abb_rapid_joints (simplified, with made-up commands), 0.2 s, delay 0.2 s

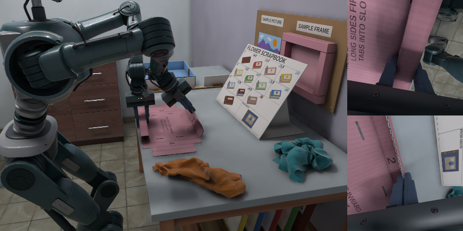R joints 105 16 -123 107 -125 64 20, 518 -54 74, 61 -4 -79, 79 -7 61, 1. L joints 109 9 -129 116 -89 50 6, 334 27 13, 3 -1 -100, -100 7 -3, 29. Torso joints 347. Base. Camera 205 -1023 503, 22 89 -41, 97 -25 -2
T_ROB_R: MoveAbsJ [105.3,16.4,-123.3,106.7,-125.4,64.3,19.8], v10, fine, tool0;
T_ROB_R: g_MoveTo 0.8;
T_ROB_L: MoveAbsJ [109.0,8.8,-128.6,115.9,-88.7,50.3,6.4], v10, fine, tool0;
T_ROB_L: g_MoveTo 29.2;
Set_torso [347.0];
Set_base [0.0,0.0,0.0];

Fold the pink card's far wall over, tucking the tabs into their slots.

T_ROB_R: MoveAbsJ [103.4,16.4,-123.1,99.8,-121.7,60.2,12.7], v150, fine, tool0;
T_ROB_R: g_MoveTo 40.8;
T_ROB_L: MoveAbsJ [107.3,8.6,-129.5,114.3,-88.3,49.9,6.0], v40, fine, tool0;
T_ROB_L: g_MoveTo 24.0;
Set_base [-0.2,-0.1,0.0];
